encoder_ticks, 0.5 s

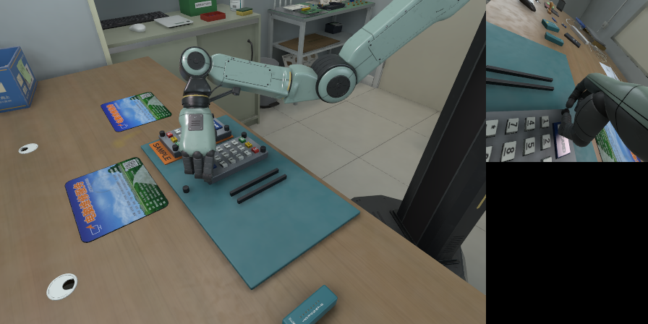R joints -1 41 65 37 -100 -77, 702 133 38, 0 -1 -100, 7 100 -1, 4, tips 22 40 129, 24 73 131, 8 53 89, -13 48 80. Torso joints 531. Base. Camera 656 705 522, -6 -78 -62, -100 9 -2
2037,2510,2790,2470,915,1173,4,22,40,129,24,73,131,8,53,89,-13,48,80,531,0,0,2048

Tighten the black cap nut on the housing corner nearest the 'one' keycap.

2020,2629,2564,2453,841,898,4,21,39,129,24,73,131,8,52,89,-13,48,79,531,0,0,2048
